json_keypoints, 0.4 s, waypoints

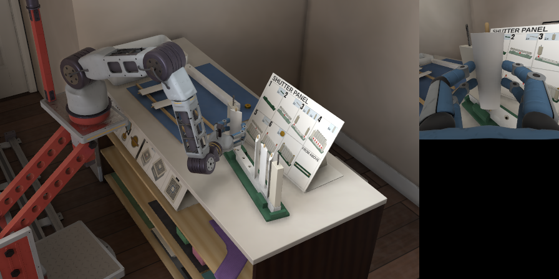R 611 -432 172, 93 36 0, 36 -93 0, 45, tips 19 -31 146, 18 30 147, -18 30 146, -18 -31 147. Base. Camera -586 -1760 1404, 51 63 -58, 78 -63 0
{"arm": {"points": [499.4, -475.0, 172.9, 599.7, -401.5, 172.5, 623.1, -462.0, 172.3], "thumb": [18.9, -31.0, 146.4], "index": [18.4, 29.9, 146.6], "middle": [-18.4, 30.2, 146.4], "ring": [-18.4, -30.7, 146.6]}, "base": [0.0, 0.0, 0.000]}

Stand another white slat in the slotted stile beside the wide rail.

{"arm": {"points": [512.0, -469.6, 171.3, 615.2, -403.5, 170.7, 633.0, -450.2, 170.6], "thumb": [18.9, -25.4, 145.3], "index": [18.4, 21.0, 144.7], "middle": [-18.4, 21.4, 144.7], "ring": [-18.4, -20.8, 144.6]}, "base": [0.0, -0.2, 0.000]}
